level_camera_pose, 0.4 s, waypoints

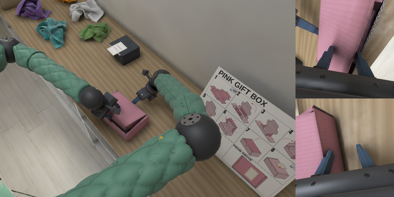R -51 987 684, -54 84 3, 62 38 69, 55. L -159 928 582, 27 92 29, -62 40 -68, 51. Base. Camera 1037, 0 82 58, 100 0 0
R487747421446584503562538569055 L460732396527592529438540432051 B500500500

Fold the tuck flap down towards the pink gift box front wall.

R487746421446584503562538569056 L457733393518597519434526429080
